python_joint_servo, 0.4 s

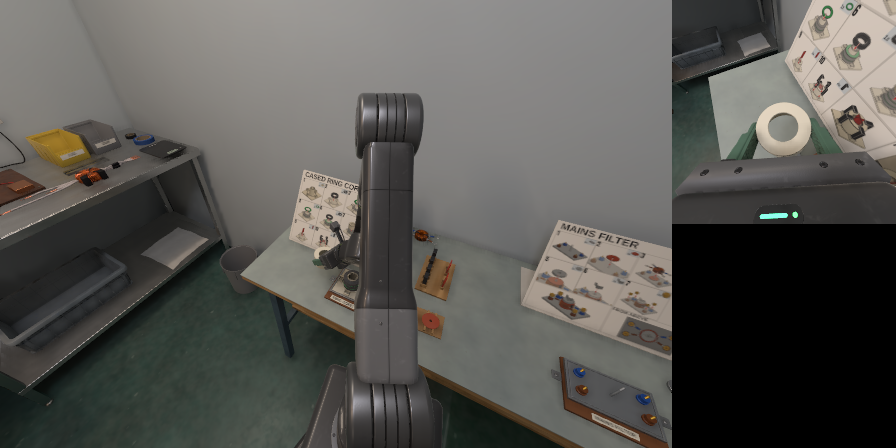R joints -17 50 99 102 31 42, 502 268 109, 36 63 -69, 87 -49 0, 68. Torso joints 538. Base. Camera -88 29 790, 73 24 -64, 32 -95 0
arm.servo_j([-0.301, 0.878, 1.735, 1.789, 0.534, 0.741])
arm.gripper.move(0.068)
torso.move(0.538)
base.move(0.000, 0.000, 0.000)

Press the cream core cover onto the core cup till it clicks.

arm.servo_j([-0.093, 0.857, 1.878, 1.914, 0.590, 0.537])
arm.gripper.move(0.056)
